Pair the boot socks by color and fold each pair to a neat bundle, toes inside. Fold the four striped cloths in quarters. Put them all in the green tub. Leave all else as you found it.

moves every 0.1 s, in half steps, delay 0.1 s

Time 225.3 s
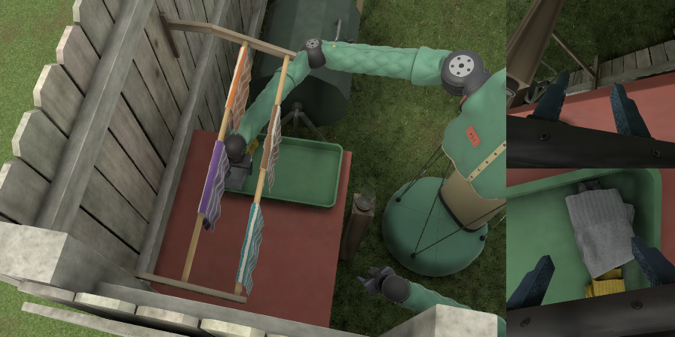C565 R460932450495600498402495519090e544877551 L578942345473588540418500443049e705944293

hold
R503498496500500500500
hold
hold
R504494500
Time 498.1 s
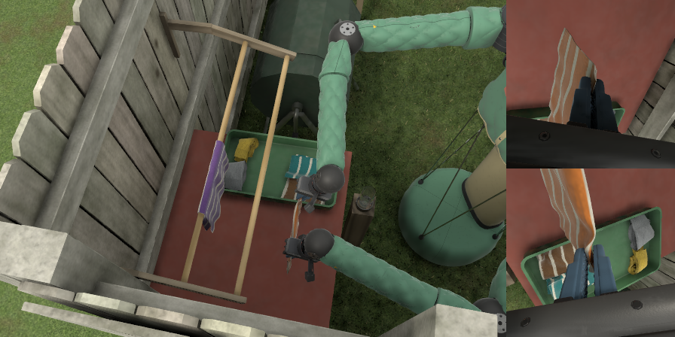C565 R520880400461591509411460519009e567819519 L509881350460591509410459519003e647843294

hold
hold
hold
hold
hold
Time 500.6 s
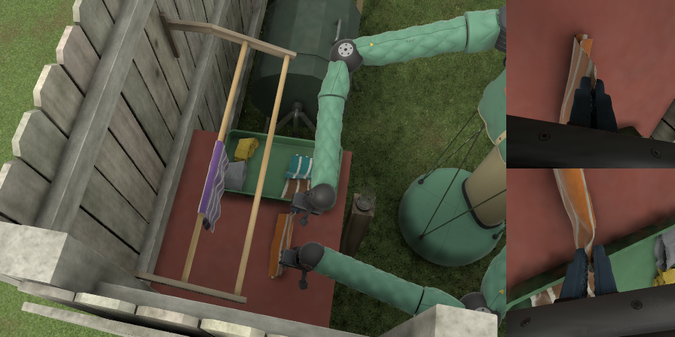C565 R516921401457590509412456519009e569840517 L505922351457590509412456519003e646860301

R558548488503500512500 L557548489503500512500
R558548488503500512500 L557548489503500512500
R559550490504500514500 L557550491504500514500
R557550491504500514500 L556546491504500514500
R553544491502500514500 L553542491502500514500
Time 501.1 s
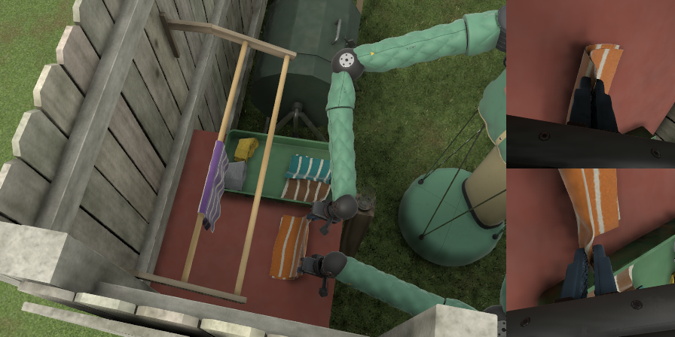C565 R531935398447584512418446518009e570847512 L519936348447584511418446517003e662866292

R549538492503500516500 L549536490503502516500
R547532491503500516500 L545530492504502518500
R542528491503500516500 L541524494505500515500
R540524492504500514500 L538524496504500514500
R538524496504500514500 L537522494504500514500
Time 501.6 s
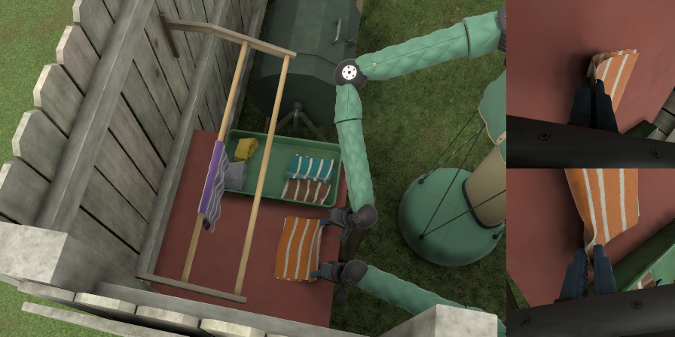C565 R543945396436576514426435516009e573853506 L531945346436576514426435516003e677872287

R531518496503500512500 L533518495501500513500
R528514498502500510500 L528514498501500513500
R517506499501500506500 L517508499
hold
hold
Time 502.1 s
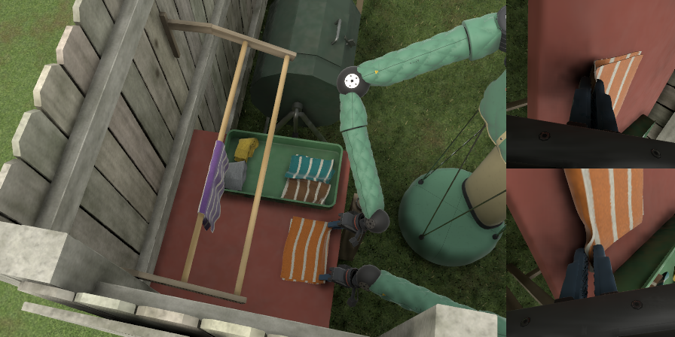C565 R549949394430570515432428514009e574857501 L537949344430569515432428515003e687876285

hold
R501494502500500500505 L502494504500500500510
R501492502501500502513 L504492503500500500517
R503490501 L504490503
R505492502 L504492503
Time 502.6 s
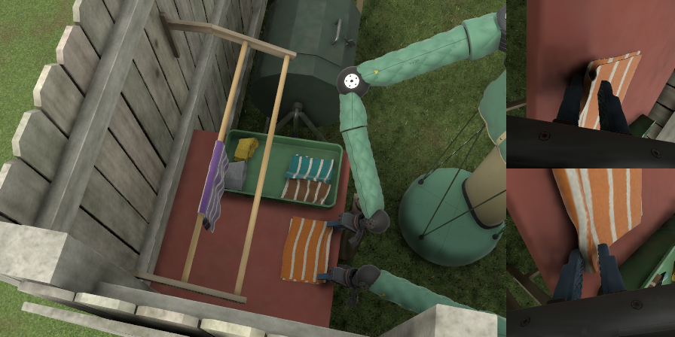C565 R549948394430569516432428514022e574857500 L537949344430570515432428515020e687876284

R511494499 L512492501
R519496498 L520494500
R529494495 L529496495
R533490495497500499504 L532494494500498500506
R528474494493504490500 L531476496503496492500
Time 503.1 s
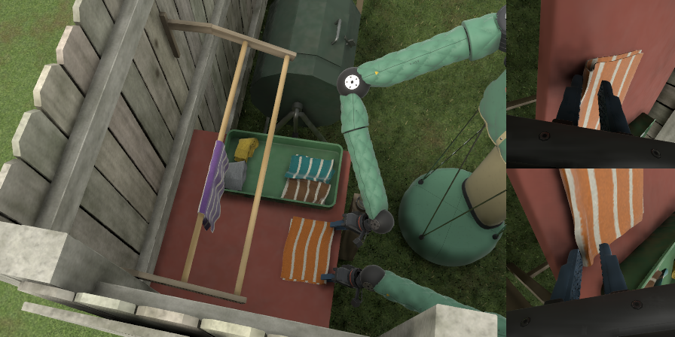C565 R553947393430569516432428514022e575857499 L541948343430570515432428514020e690875283

R521458492486510480504 L527458505504492485510
R508456494484518479500 L517458508508486483500
R496468497481526483504 L508472512510482484503
R484476499482530484500 L501480513511480486500
R477478498482528486503 L498484514511478486504
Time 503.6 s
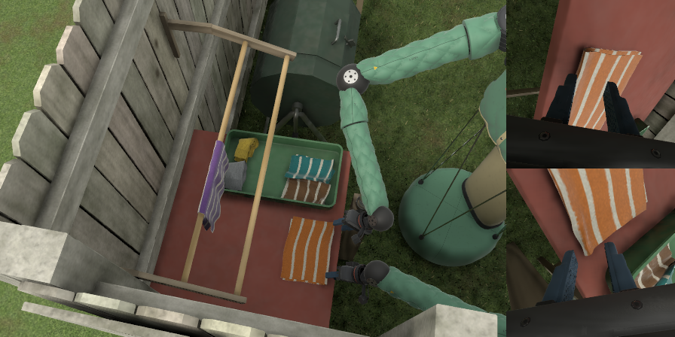C565 R556939392443581515426442534033e574858503 L546941344437576513423436502033e691871281

R471478496482528486500 L498484514511478486500
R466480498481530487504 L496484515512478488503
R462482500481530487500 L497486517512480488500e467506515
R458484500482530486503 L496488520511480486503
R453484500482530486500 L495488518511478486500
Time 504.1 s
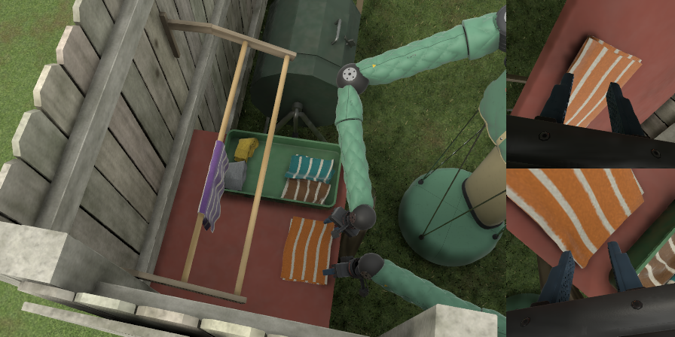C565 R547935390458590514432459561043e575862507 L544938347444582510418447480043e686872283

R455486499482528486504 L493490519512478488504
R456490496481528487500 L496492520512480488500
R460492495481530487503 L496492520512480488503
R462494494481530487500 L498494519511478486500
R465494492482530486500 L499496521511478486500
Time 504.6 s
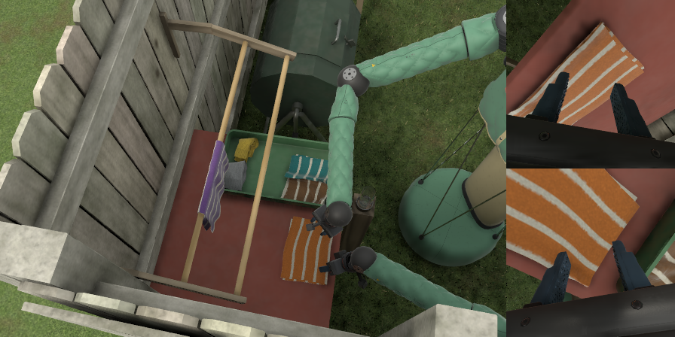C565 R535933389474596509447478582050e576865508 L543936352452587509418459459050e680874286

R472496493487528486500 L500498520513474490500
R474498492492528488504 L503498521514470491505
R476500491495526489500 L503500521512470492500
R477500489497526488500 L501500522512470492500
R475502490497528488500 L501504522512468492500
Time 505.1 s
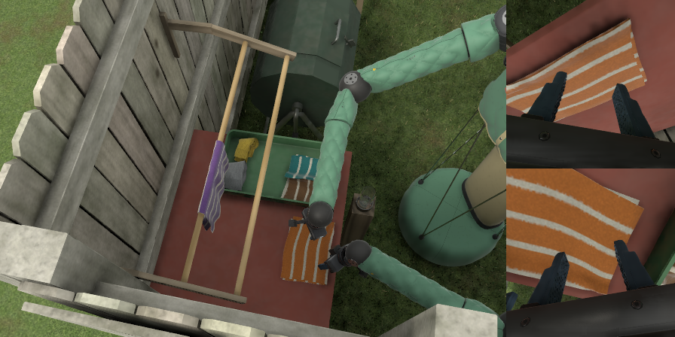C565 R528933386486599505465490593054e578868503 L542937356457590509427471438055e676878290

R477504489497528488504 L502504523512468492504
R479506488495528489500 L502506523512468492500
R479508488495528489500 L502506523512470492503
R480510485495528489500 L503508525513470494500
R479510483496528486504 L505510524513468494500
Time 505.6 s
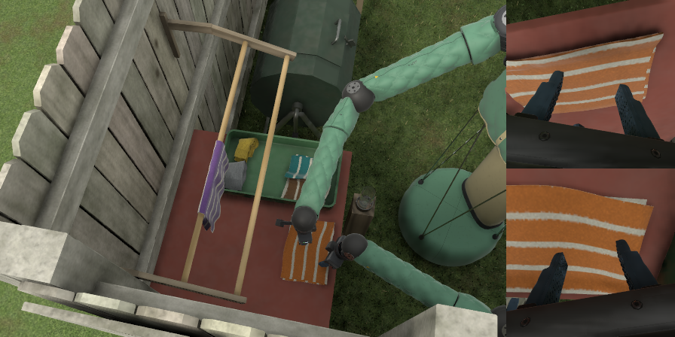C565 R521936382500600503492497600058e580869494 L542939362462592508448485416062e673883294

R481512483497526488500 L506512526512468492500e481524526
R481514483495526489500 L506514526512468492504e478522528
R483518482495528489500 L504514527510468493500
R483516483495526489500 L506514526510472493500
R493508490497516493500 L505508520506482495500
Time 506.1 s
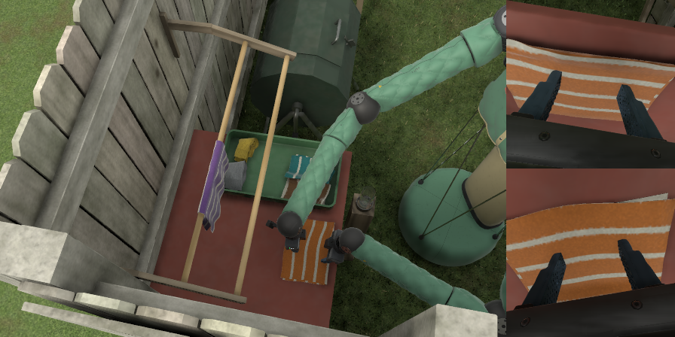C565 R515941376512599499516499599062e583870482 L543943368465594507474497403066e671889299

R499500498499506498503
hold
hold
hold
hold
hold
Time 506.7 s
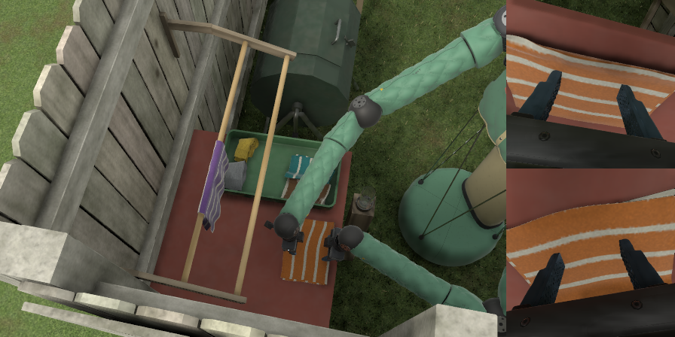C565 R515942375514599497521500598065e584870478 L543944369467594507479500402066e670891301

hold
R504494503
L504496503
R504494505
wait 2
R506506499499498498500 L503508501500498500500
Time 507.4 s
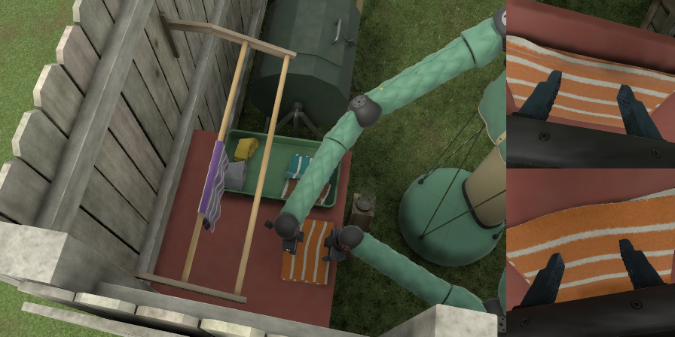C565 R515941376514599497521500598065e584870478 L543944369467594507479500402066e671891301

R508518498498496496500 L504518500503496501500
R510522498497496495500 L504524500
R509516500498496496500 L504520500500498500500
R509510500 L504514503500498500500
R505508502 L502512504500498500497
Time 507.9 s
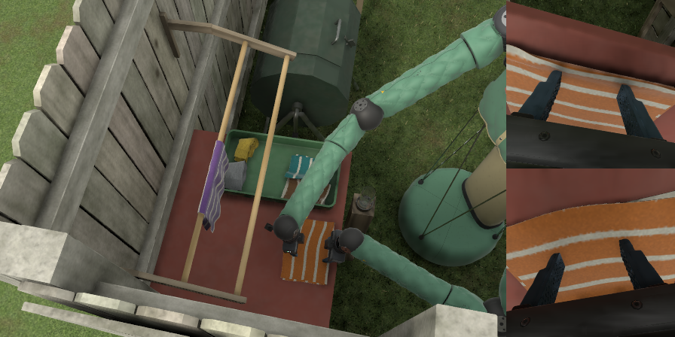C565 R516945375517599497519500598065e586871475 L544949369466594508481501402066e672893302

R504506500 L501510502
R503504501 L501508502
R504500503
hold
L502502504500500500492
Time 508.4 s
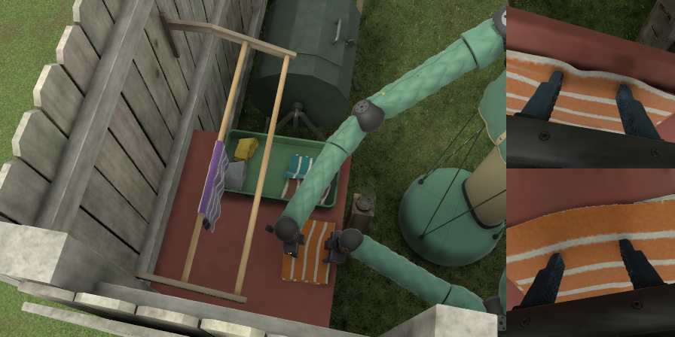C565 R516948374517599497518500598065e587872474 L544951369466594507482501402062e672894302

hold
L502502504502500499503
L502502504502500499495
hold
L504502503500500500490
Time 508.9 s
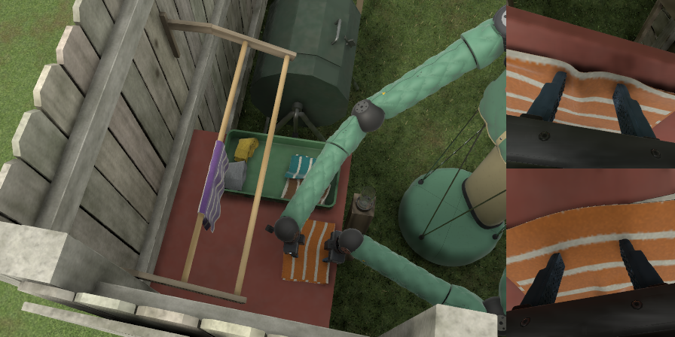C565 R516948374517599497518500598065e587872474 L544951369466594507482501402057e672894302

hold
L503502505500502500504
L502502504502502499496
hold
L504502503
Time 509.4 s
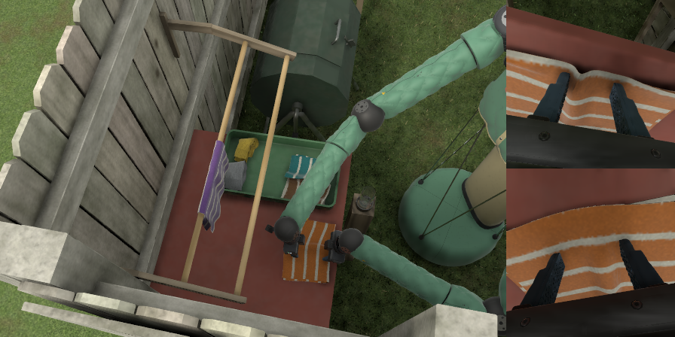C565 R516948374517599497518500598065e586872474 L544951369466594507481501402048e672894302

hold
L504502505499500498492
hold
L502502504
L502502504
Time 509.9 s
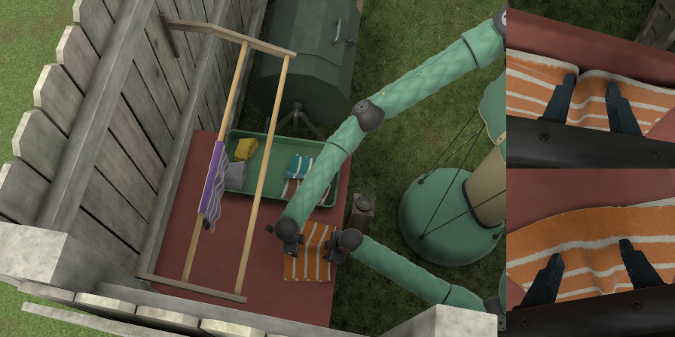C565 R516948374517599497518500598065e586872474 L544951369467594507481501402037e672894302

L502502504500500500494
hold
hold
hold
L502502504502500499493
hold
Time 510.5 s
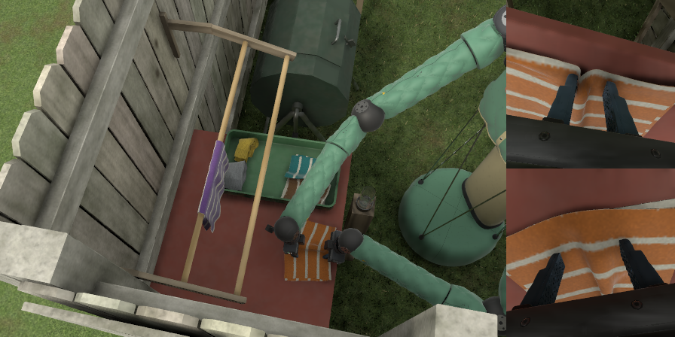C565 R516948374517599497518500598065e587872474 L544951369466594507481500402031e672894302

hold
hold
L504502503500500500493
hold
hold
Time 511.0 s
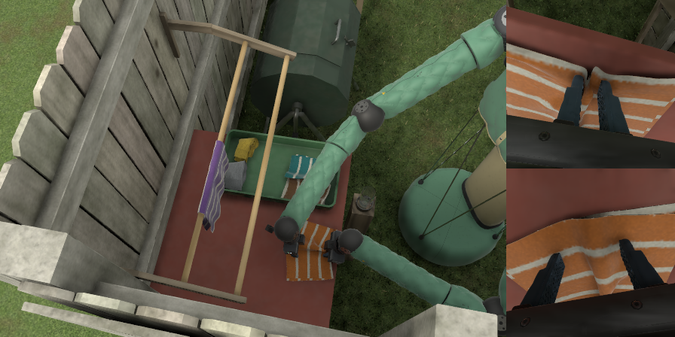C565 R516948374517599497518500598065e586872474 L544951369466594507481501402018e672894302

hold
L503502505500500500493
hold
hold
hold
L504502503500500500495
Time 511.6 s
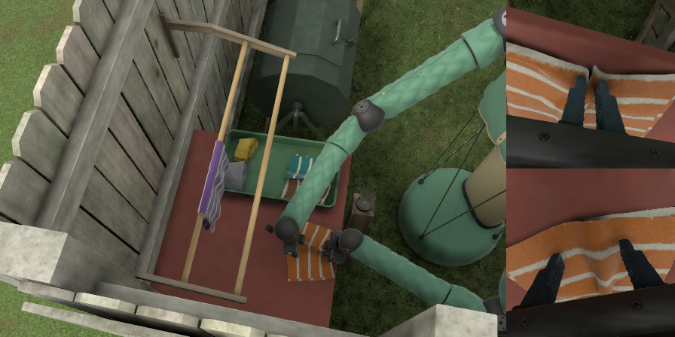C565 R516948374517599497518500598065e586872474 L544951369466594507481501402013e672894302

hold
hold
hold
L502502504500500500495
hold
hold
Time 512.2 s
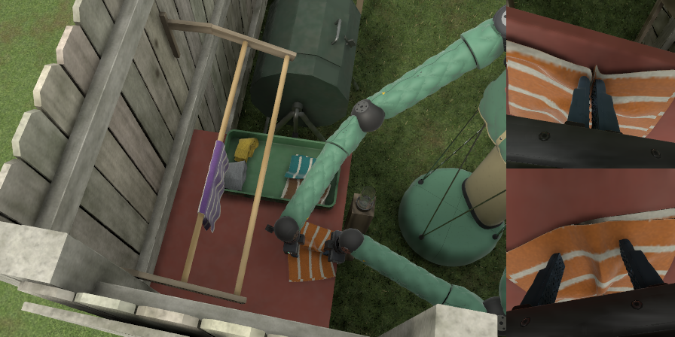C565 R516948374517599497518500598065e586872474 L544951369466594507481501402005e672894302

hold
hold
L504502503499500498490
hold
hold
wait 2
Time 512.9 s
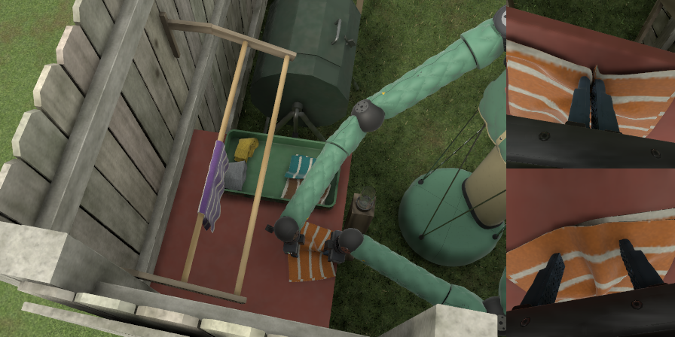C565 R516948374517599497518500598065e586872474 L544951369466594507481501402004e672894302

L501496502
L501488502
L499480503
L500476504
L500474504
R504496503 L497472504
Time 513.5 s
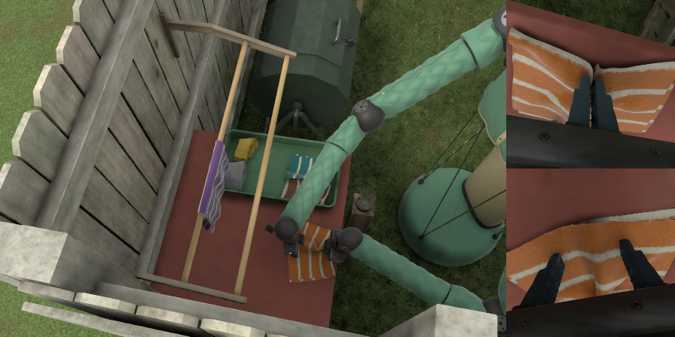C565 R516948374517599497518500598065e586872474 L543949369467594507481501402004e672893302

L495470503
L495470504
R504498503 L495470504
L495468504
L493466503
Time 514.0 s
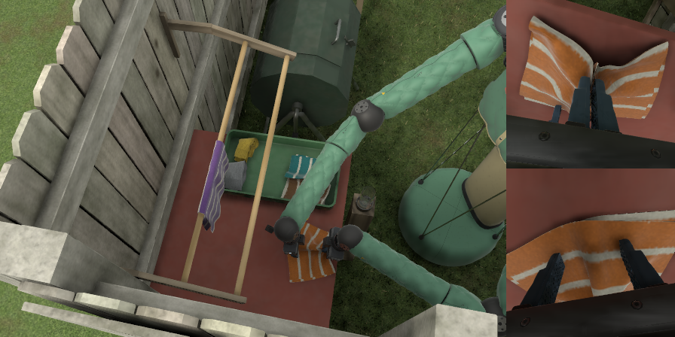C565 R516949374517599497518500598065e587872474 L542941369467594507481501402004e670891302

L493468503
L495476503
hold
R504498503
hold
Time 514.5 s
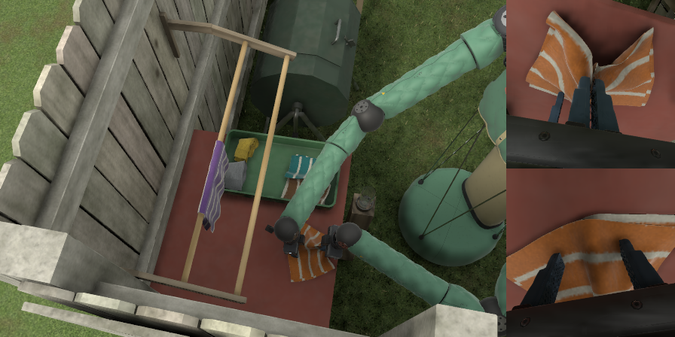C565 R516949374517599497518500598065e587872474 L540936370467594507481501402004e668889302

R504496503
hold
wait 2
R505498502498500496500
R506502499497498493497
R506504499497498493500
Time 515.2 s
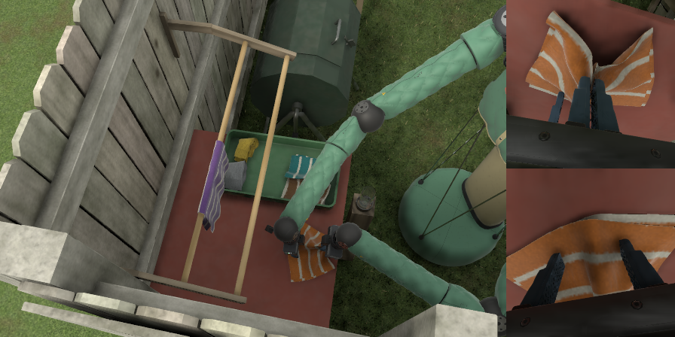C565 R516949374518598496518500598065e587872474 L540937370467594507481501402004e668889302

R506502499497498495491
R507502501498498496500
R507502501499498498491
hold
R504498505
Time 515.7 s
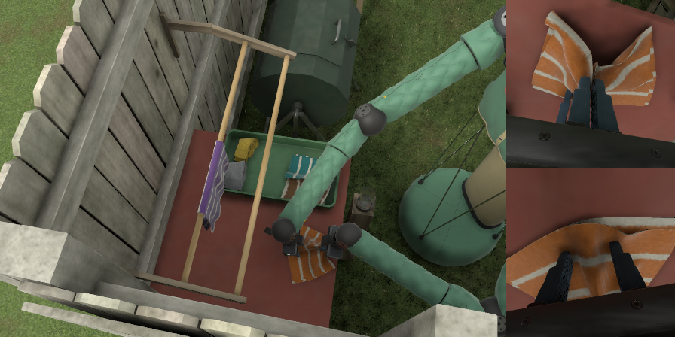C565 R517951373523597496516501599044e588872470 L540937370467594507481501402004e668889302

R504498505500500500490
hold
hold
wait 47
R504496503498500501490
hold
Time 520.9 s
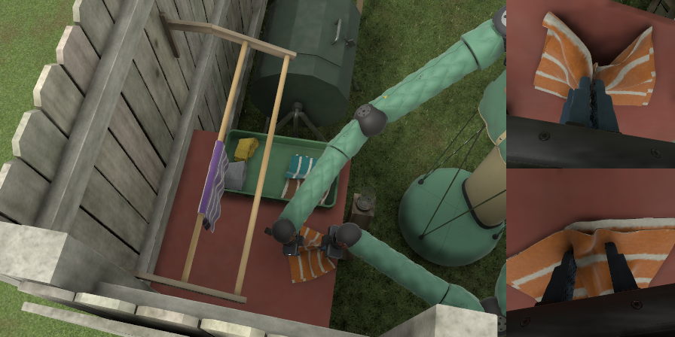C565 R517951373523597496516501599034e588872470 L540937370467594507481501402004e668889302

hold
R504496505500500500497
R504496505500500500490
hold
R504496503500500500509
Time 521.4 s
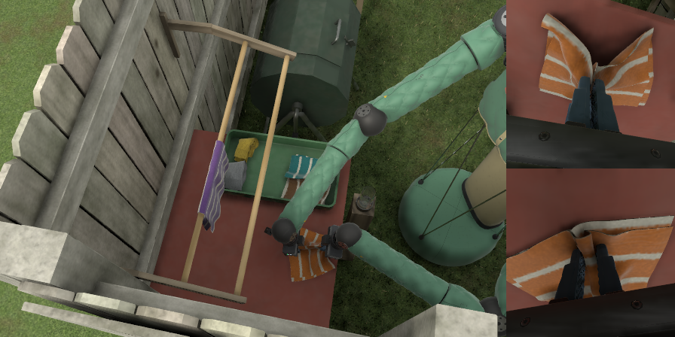C565 R517951373522597496516501599015e588872470 L540937370467594507481501402004e668889302

hold
hold
hold
R504496505500500500490
hold
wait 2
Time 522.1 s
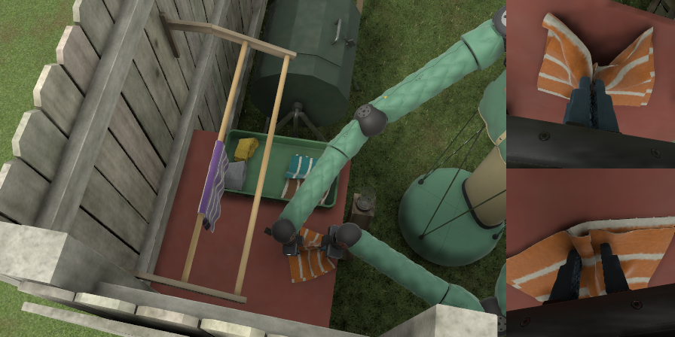C565 R517951373523597496516500599024e588871470 L540937370467594507481501402004e668889302

hold
hold
hold
hold
R504496503498502501493
R504496503498502501493
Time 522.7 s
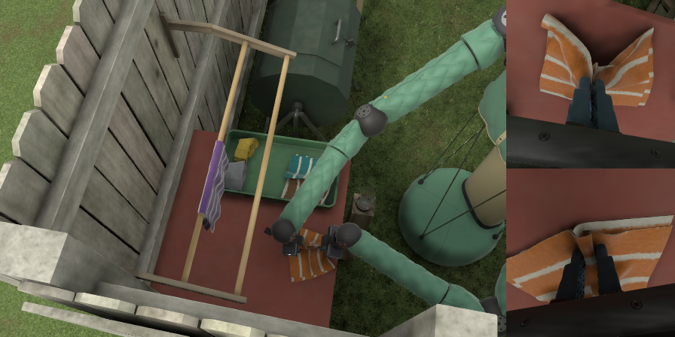C565 R517951373523597496516500599014e588871470 L540937370467594507481501402004e668889302

R504496505500500500494
R506496504500500500494
R505496502500500500494
R504496505500500500495
R504496505500500500495
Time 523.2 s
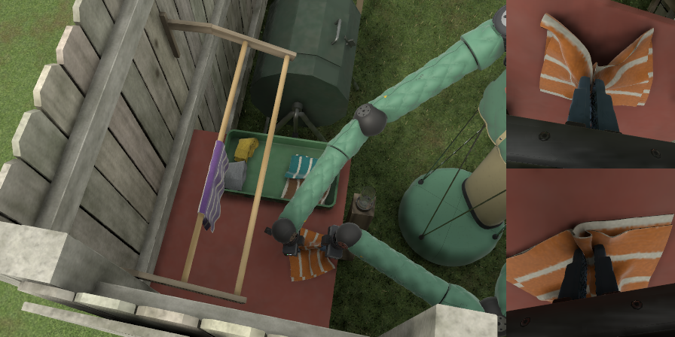C565 R517951373522597496516501599011e588872470 L540937370467594507481501402004e668889302

R504496505500500500495
R504496503
hold
hold
hold
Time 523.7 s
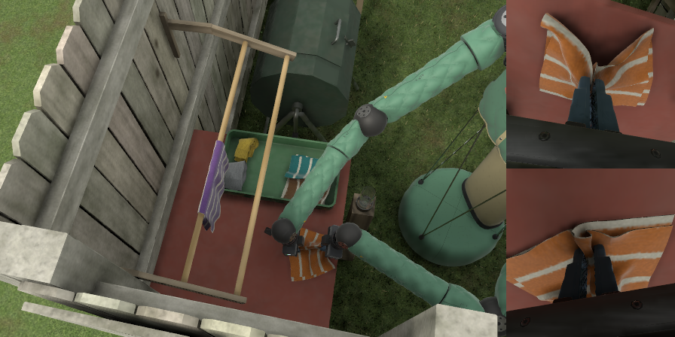C565 R517951373523597496516500599010e588871469 L540937370467594507481501402004e668889302

R504496500498496501514 L501494502
R503494496496492502526 L500490500
R503494492 L497490499
R502494490500498500533 L499490498
R505494491 L500490500
R505494496500500500497 L500490500
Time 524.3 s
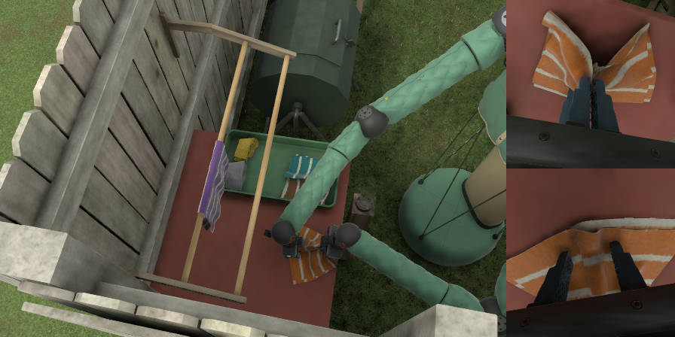C565 R517951371523597496513502599048e589870466 L540936369467594507481501402004e668889301

R504496500
R507498501 L501494502
hold
R507498506498500501490 L501496502
R507498506498500501490
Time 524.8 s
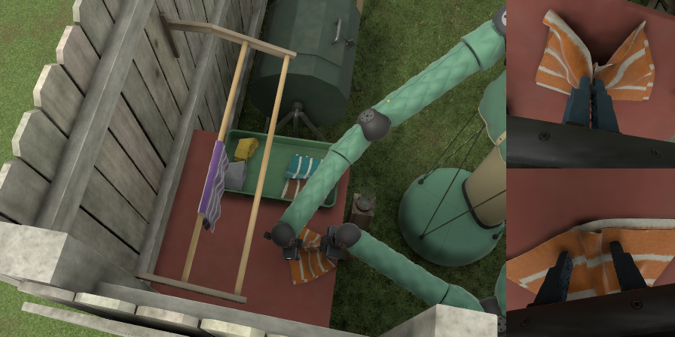C565 R517951370523597496513501599045e590869463 L540935369467594507481501402004e667888301

R507498506500500500503
R506498504
hold
hold
hold
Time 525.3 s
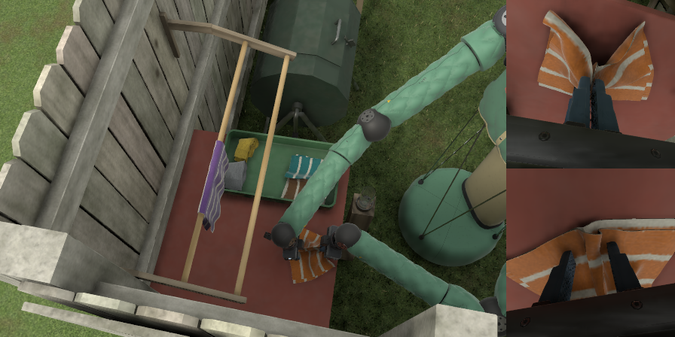C565 R517951370523597496513501599038e590869463 L539935369467594507481501402004e667888301

R507496506498500501490
R507496506498500501490
R507498506500500500490
hold
R506496504498500501503
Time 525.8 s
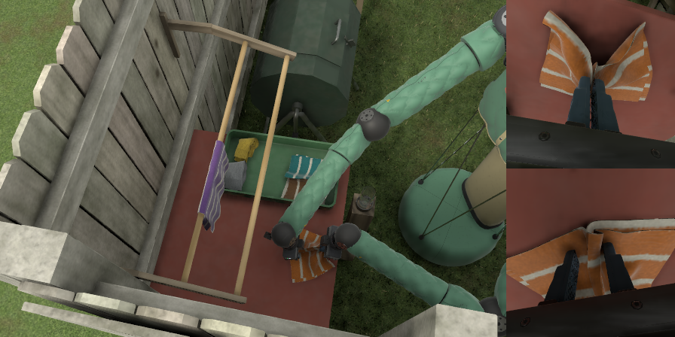C565 R517951370522597496512501599029e590869464 L539935369467594507481501402004e667888301

hold
R505498506500500500490
R505498506500500500490
R507496506500500500490
hold
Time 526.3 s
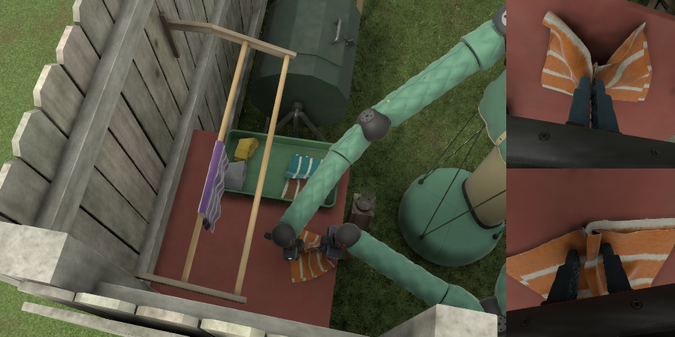C565 R517951370522597496512501599022e590869464 L539935369467594507481501402004e667888301

hold
R506498504498502501492
hold
R505498506500500500500
hold
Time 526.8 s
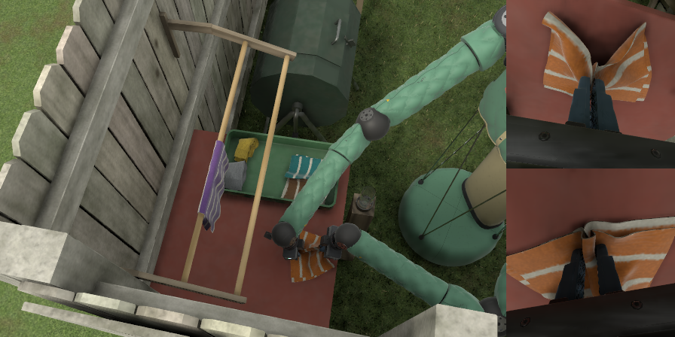C565 R517951370522597495513502599015e590870465 L539935369467594507481501402004e667888301

R506498504500500500494
hold
hold
hold
R507498506500500500494
hold
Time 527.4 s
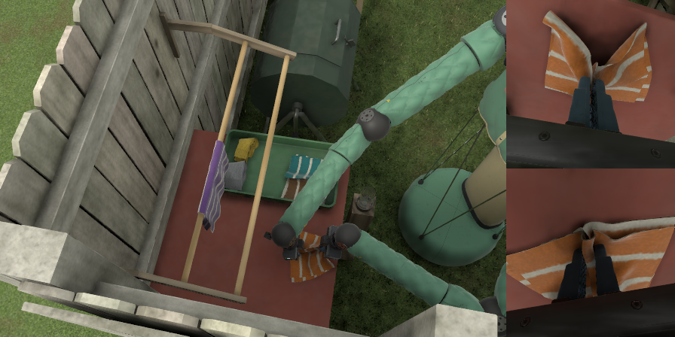C565 R517951370522597496513501599012e590869464 L539935369467594507481501402004e667888301

R505498506500500500495
R505498506500500500495
hold
hold
hold
R507498506498500501490
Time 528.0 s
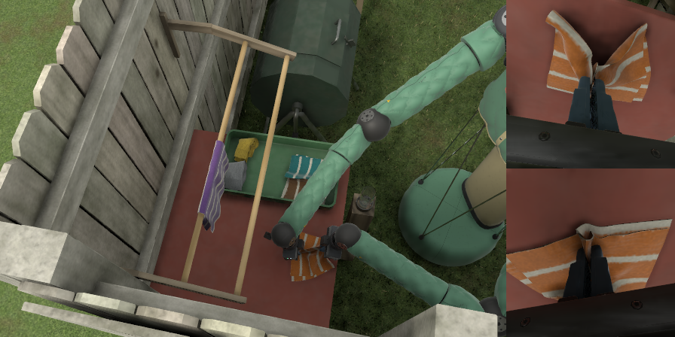C565 R517951370523597496513501599004e590869464 L539935369467594507481501402004e667888301

hold
hold
R504498505
hold
R501488506503500505500
